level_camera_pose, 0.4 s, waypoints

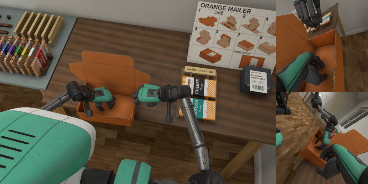R 18 1017 562, -13 97 23, -97 -17 18, 28, tips 15 25 124, 21 69 125, 4 69 125, -13 69 122, -28 71 110. L -151 1113 595, 0 100 1, -91 0 -42, 20, tips 15 -29 125, 21 -64 125, 4 -64 125, -12 -64 121, -27 -67 109. Base. Camera 1890, 0 85 52, 100 1 0
R505754390487597523403483518028t500500500i500500500m500500500r500500500l500500500 L462778399500600501409500458020t500500500i500500500m500500500r500500500l500500500 B500500500

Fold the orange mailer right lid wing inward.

R519751395470595511409468528028m500498500r500499500l500499500 L462781399500600501409500458005t498495499i500499500
